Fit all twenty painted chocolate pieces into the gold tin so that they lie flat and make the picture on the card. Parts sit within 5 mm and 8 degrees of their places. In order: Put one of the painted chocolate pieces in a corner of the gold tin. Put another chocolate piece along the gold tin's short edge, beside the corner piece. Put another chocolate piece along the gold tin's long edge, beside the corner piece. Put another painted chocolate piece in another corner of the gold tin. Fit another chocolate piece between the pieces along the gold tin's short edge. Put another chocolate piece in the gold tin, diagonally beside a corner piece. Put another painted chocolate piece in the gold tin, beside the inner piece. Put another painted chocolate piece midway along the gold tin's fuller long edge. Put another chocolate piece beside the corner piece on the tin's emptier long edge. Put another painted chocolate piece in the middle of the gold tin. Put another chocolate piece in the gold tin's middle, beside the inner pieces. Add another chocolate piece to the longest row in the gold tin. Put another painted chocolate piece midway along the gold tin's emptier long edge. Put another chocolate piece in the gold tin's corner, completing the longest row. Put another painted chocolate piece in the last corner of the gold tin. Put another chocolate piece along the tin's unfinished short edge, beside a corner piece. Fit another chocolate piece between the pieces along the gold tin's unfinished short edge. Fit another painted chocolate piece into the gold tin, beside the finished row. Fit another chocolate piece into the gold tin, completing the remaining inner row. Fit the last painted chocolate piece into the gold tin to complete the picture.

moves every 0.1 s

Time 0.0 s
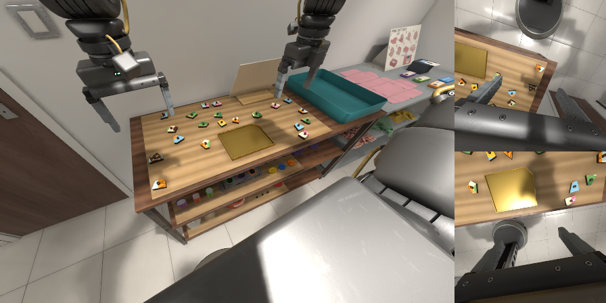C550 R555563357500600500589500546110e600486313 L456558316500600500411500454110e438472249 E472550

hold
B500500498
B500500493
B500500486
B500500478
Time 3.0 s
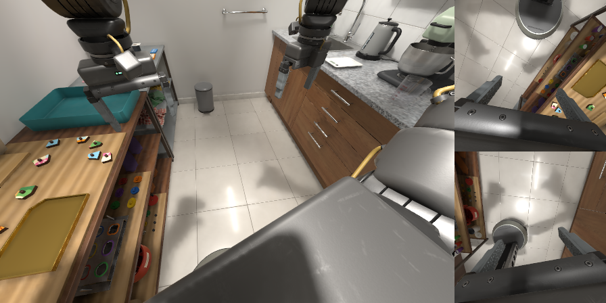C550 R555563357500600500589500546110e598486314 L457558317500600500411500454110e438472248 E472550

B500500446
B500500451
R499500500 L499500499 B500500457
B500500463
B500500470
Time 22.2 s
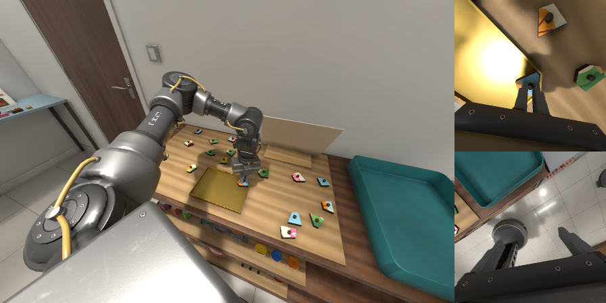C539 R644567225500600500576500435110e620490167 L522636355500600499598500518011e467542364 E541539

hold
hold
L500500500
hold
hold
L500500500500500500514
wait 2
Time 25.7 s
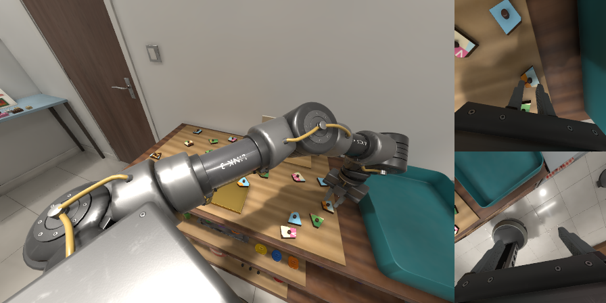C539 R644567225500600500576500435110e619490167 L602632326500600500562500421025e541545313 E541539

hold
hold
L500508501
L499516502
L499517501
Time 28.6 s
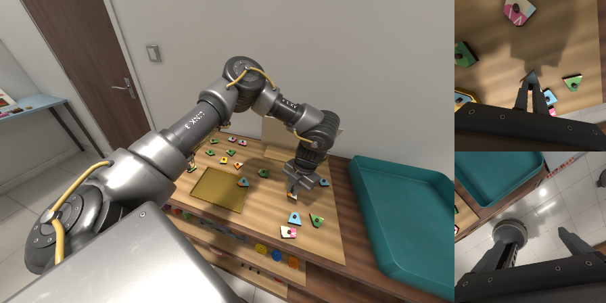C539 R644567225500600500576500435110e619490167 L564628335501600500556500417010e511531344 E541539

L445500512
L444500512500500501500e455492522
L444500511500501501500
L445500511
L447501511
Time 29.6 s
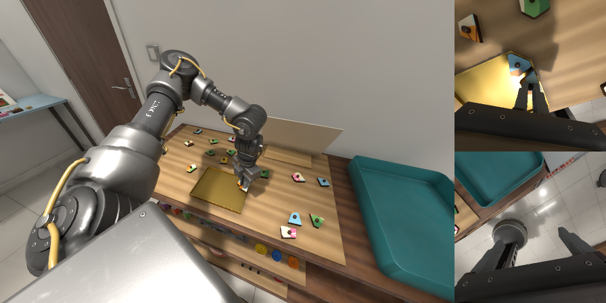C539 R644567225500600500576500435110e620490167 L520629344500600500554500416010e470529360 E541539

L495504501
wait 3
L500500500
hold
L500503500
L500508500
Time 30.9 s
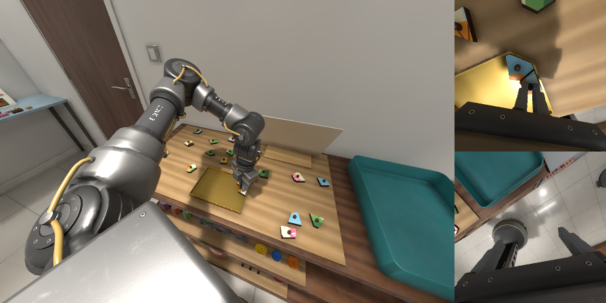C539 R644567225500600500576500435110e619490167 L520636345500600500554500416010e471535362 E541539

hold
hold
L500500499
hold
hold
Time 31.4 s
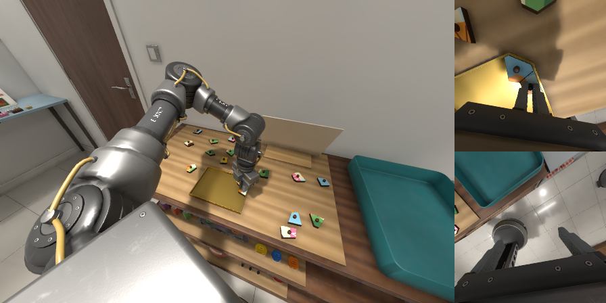C539 R644567225500600500576500435110e620490167 L520637345499600500554500416010e471536362 E541539

hold
L500500500500500500514
hold
hold
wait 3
L500491500500503500500
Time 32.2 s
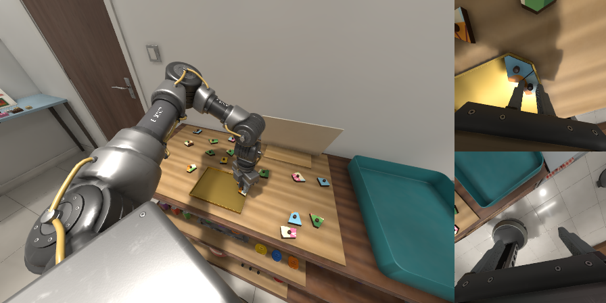C539 R644567225500600500576500435110e619490167 L520637345499600500554500416024e471536362 E541539

L502483499500507500500
L511481493500510499500
L522486485500512500500
L535492476500513500500
L545495470500514500500
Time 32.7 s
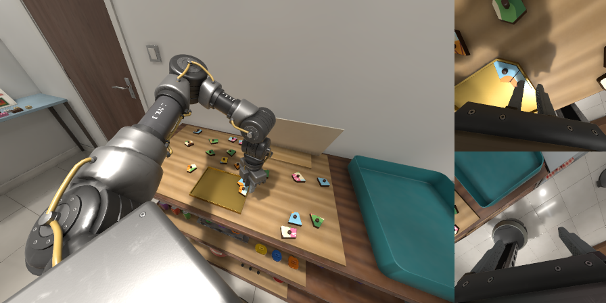C539 R644567225500600500576500435110e620490167 L528630340500600500540500408024e479532359 E541539

L549498467500514500500e554496482
L549499465500514500500e555497478
L548500466500514500500e553499475
L548501467500514499500e549502474
L544502471500514499500e542503475
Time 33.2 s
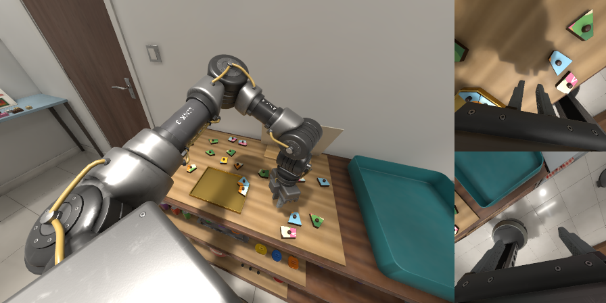C539 R644567225500600500576500435110e620490167 L552629323500600500516500401024e505531348 E541539

L537503475500514500500e535503477
L528503480500513500500e527503481
L520503486500510499500e519503486
L511504493500506499500e509501493
L504504498e504502497
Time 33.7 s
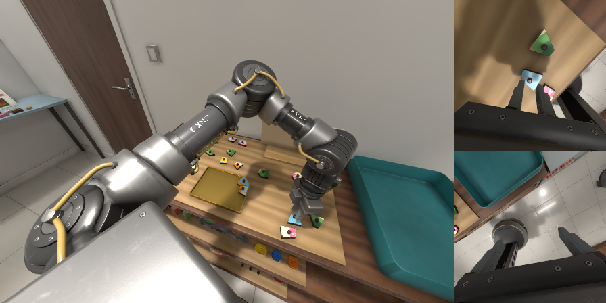C539 R644567225500600500576500435110e619490167 L565631314500600500497500400024e517532340 E541539

hold
hold
hold
hold
L499508501
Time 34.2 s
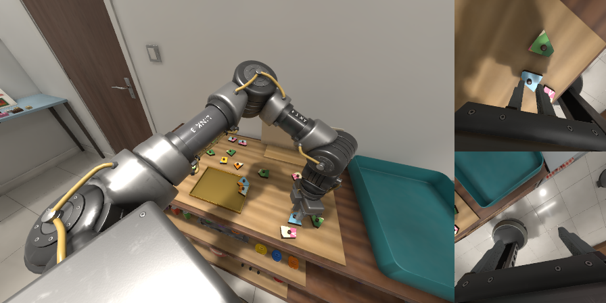C539 R644567225500600500576500435110e619490167 L565632314500600500497500400024e518532339 E541539

L499516502
L499518501
L500512500
L500505500
hold
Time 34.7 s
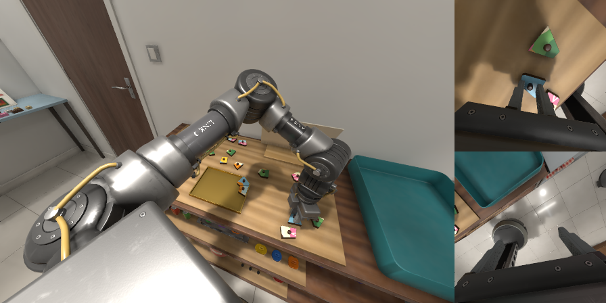C539 R644567225500600500576500435110e619490167 L565638315500600500497500400024e518537340 E541539

hold
L500500500500500500484
hold
hold
hold
hold
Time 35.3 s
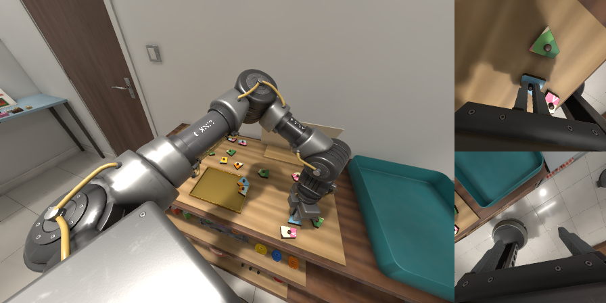C539 R644567225500600500576500435110e619490167 L565638315500600500497500400011e519537340 E541539

hold
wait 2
L500488500500497500500
L499478500500493500500
L497479502500487500500
L494487505500483500500
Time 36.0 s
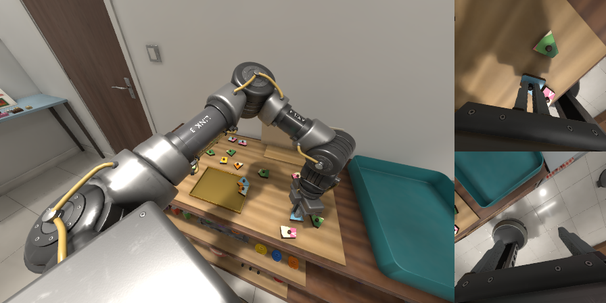C539 R644567225500600500576500435110e619490167 L565631315500600500509500400011e517533341 E541539

L491492508499481500500
L489493510499480500500
L488493511500479500500
L487494511500479500500
L487495511500480501500
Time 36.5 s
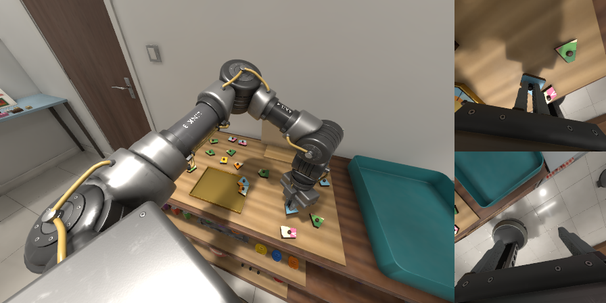C539 R644567225500600500576500435110e619490167 L559628320500600500543500410011e510533345 E541539

L487497511500480501500
L487499511500479500500e486499509
L486500512500479500500
L486500512500479500500
L486500511500479500500
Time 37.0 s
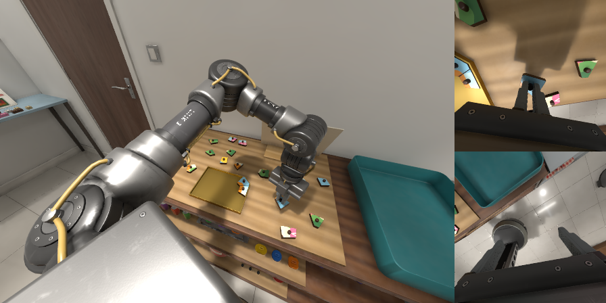C539 R644567225500600500576500435110e620490167 L553628326500600500572500430011e503533350 E541539

L486500511500479500500
L486500512500480500500
L486500512500480500500
L487500511500480501500
L487500511500479501500
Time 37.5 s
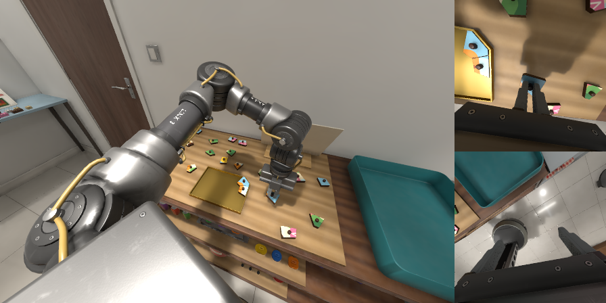C539 R644567225500600500576500435110e620490167 L546628332500600500592500460011e495535355 E541539

L487500511500479500500
L486500512500479500500e483500507
L486500512500480500500e484499506
L486499512500480500500
L487499511500479500500
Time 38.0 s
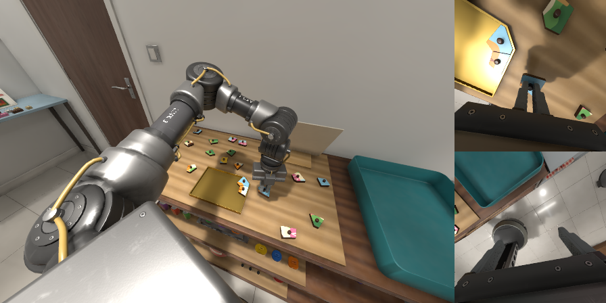C539 R644567225500600500576500435110e620490167 L539628338500600500600500495011e487535358 E541539

L487500511500479500500
L486500512501479500500
L486500512501480500500e486493502
L486500512500480500500e487489500
L487499511500480501500
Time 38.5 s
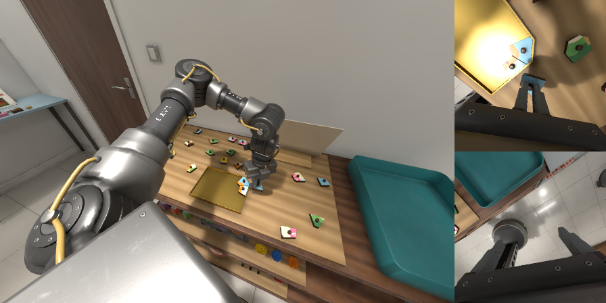C539 R644567225500600500576500435110e619490167 L532628343500600500595500530011e480534360 E541539

L486499511500479501500
L486500512500479500500
L486500512500479500500
L486500512500479500500
L487500511500479500500
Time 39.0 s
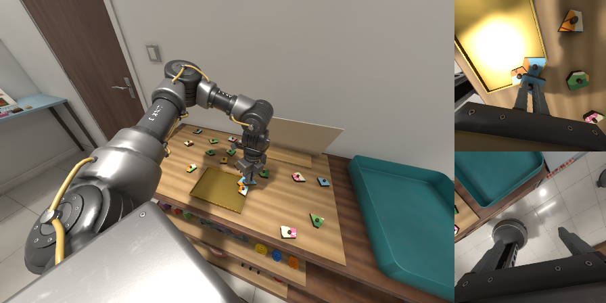C539 R644567225500600500576500435110e619490167 L526627349500600500578500562011e472535361 E541539

L487501511500480500500
L487501511500480500500
L486501512500479500500e485501502
L486502512500479500500e484501502
L487502511500480500500e487501501
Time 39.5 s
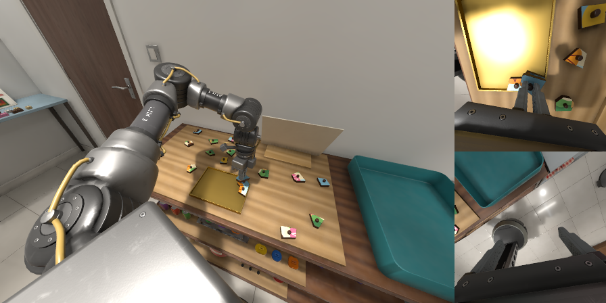C539 R644567225500600500576500435110e620490167 L519628355500600500552500586011e464536363 E541539

L487502510500480500500
L488501510500479500500
L489501509500479500500
L492501507500482500500
L495501504500485500500
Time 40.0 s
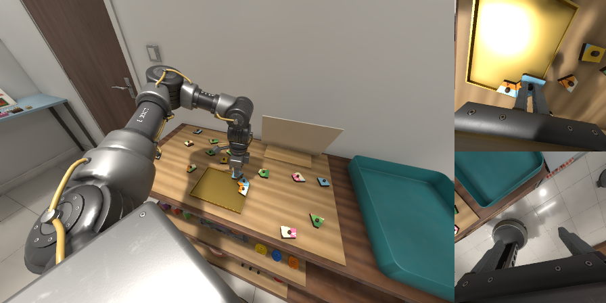C539 R644567225500600500576500435110e620490167 L514629359500600500520500598011e458538363 E541539

L497502502500491500500
L499503501
L500503500
hold
hold
hold
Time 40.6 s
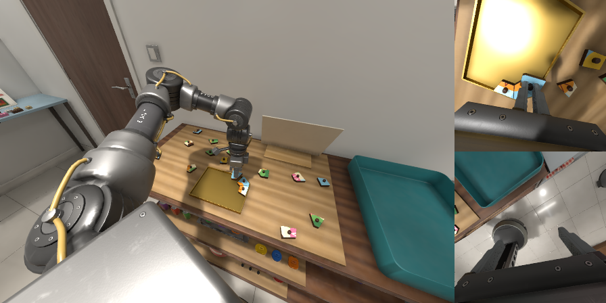C539 R644567225500600500576500435110e619490167 L514630359500600500515500599011e457539364 E541539

L500504500
L500509500500499500500
L500512500
L500512500
L502510500
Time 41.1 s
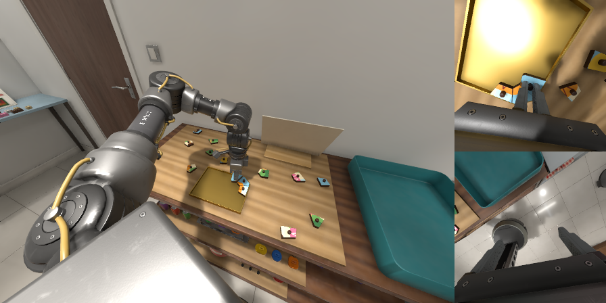C539 R644567225500600500576500435110e619490167 L514635359500600500514500599011e458542364 E541539

L503507501
L503504501
L501503500
hold
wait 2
L500500500500500500513
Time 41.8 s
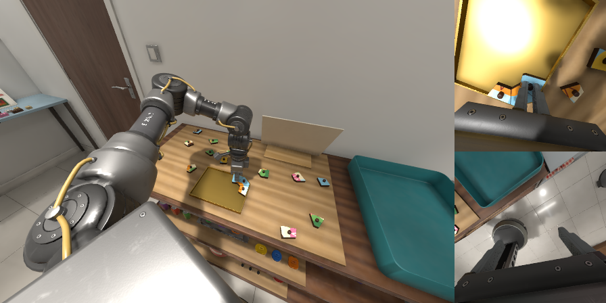C539 R644567225500600500576500435110e619490167 L515637360500600500514500599011e459543364 E541539

hold
hold
hold
hold
hold
L500491500500504500500
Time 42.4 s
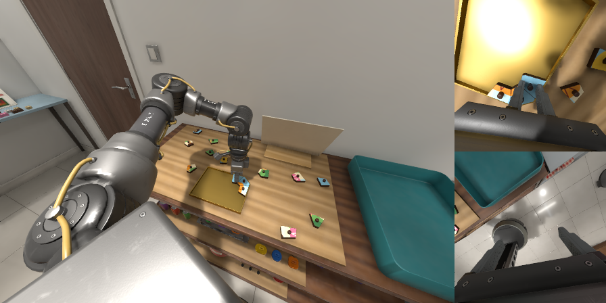C539 R644567225500600500576500435110e619490167 L515637360500600500514500599024e459543364 E541539

L498483501500507500500
L493481509500509500500
L485487519500510500500e484490498
L477492531500511500500e477493498
L471495539500511500500e475497498
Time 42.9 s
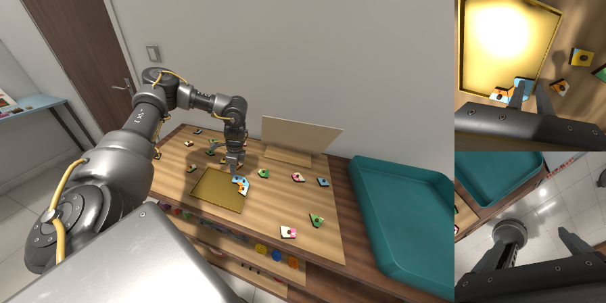C539 R644567225500600500576500435110e619490167 L510630367500600500529500596024e453539364 E541539

L469498543500511500500e475500498
L469499544501511500500e480501498
L468500543501511500500e483502498
L468500544501512500500e486501498
L468500543500512500500
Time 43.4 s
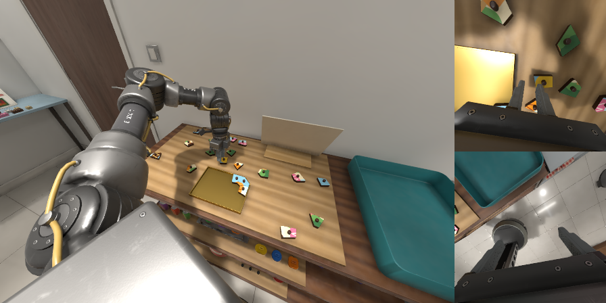C539 R644567225500600500576500435110e620490167 L494629388500600500547500588024e443539363 E541539

L469501543501512500500
L472502538501511501500
L476503533501511501500
L482503525500510500500
L487503518500508500500
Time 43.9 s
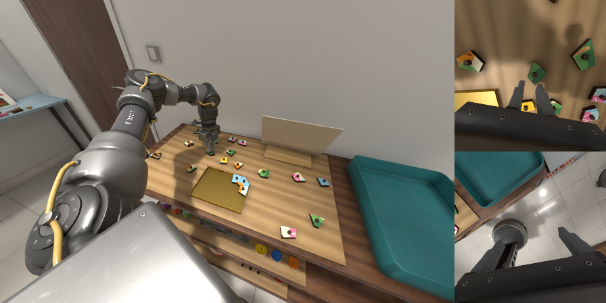C539 R644567225500600500576500435110e620490167 L481630406500600500563500578024e442541363 E541539

L493503509501505500500
L498504503
L500503500
hold
hold
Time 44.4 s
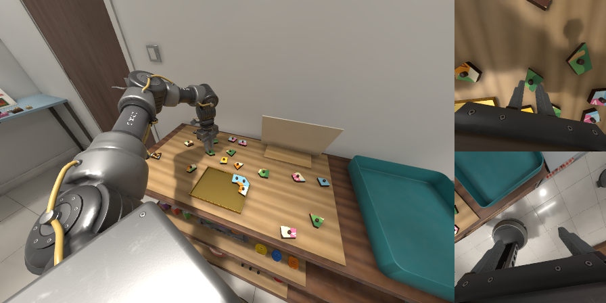C539 R644567225500600500576500435110e620490167 L479632408500600500567499575024e442542363 E541539

L501508501
L501515501
L501517501
L500511500
L500505500
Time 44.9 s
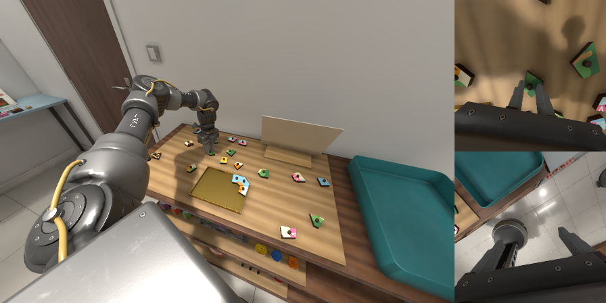C539 R644567225500600500576500435110e619490167 L480638408500600500566500575024e444545363 E541539

hold
hold
L500500500500500500484
hold
hold
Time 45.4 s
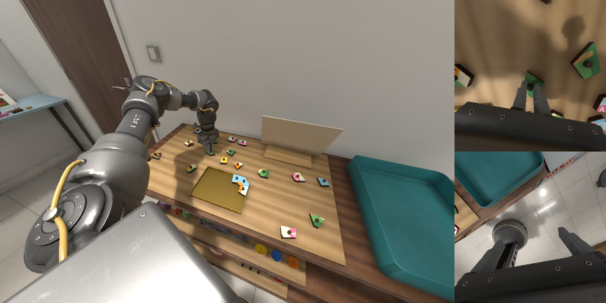C539 R644567225500600500576500435110e619490167 L480638408500600500566500575011e444545364 E541539

hold
hold
hold
L500488499500504500500
L500478499500507500500
L502477495500512500500
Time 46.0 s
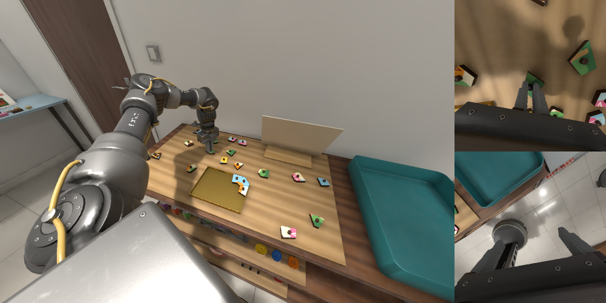C539 R644567225500600500576500435110e620490167 L480634408500600500570499572010e443543363 E541539

L505485489500516500500
L507489482499519501500
L509491478499520501500
L510493476500520500500
L510496474500520500500
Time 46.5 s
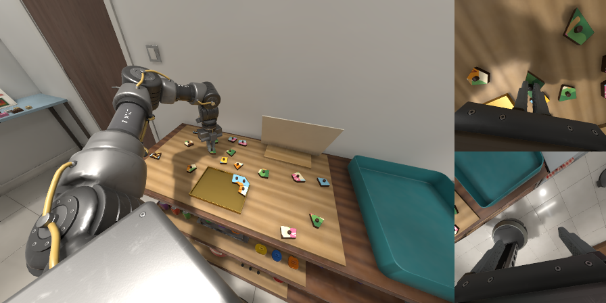C539 R644567225500600500576500435110e619490167 L483628400500600500588500547010e440538362 E541539

L510497473500520500500
L511499474500521500500
L511500474499520500500
L511500474499520500500
L510500474499520500500
